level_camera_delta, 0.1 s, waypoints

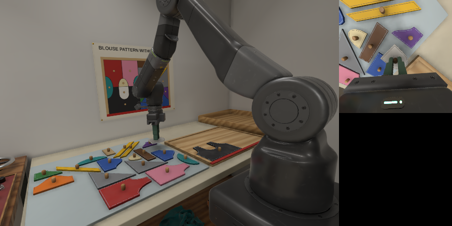R -73 260 795, 0 100 0, 21 0 98, 12. Base. Camera 1128, -1 18 98, 100 4 0

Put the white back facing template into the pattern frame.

R567493510500554500489 B500500500
